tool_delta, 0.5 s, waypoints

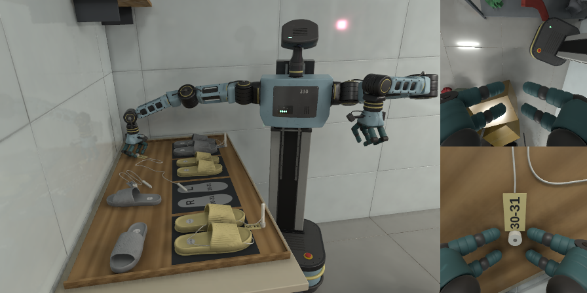R -457 596 1405, -1 100 0, -49 0 -87, 34, tips 19 -25 109, 19 25 110, -19 25 110, -19 -25 110. L 517 398 981, 0 100 0, -16 0 99, 23, tips 19 19 109, 19 -19 109, -19 -19 109, -19 19 109. Base. Camera 599, -1 37 93, 100 3 0

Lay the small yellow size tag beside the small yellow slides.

R500500502500500500491t500505500i500496500m500496500r500505500 L501500500500500500501t500500500i500500501m500501500r500500500 B500500500
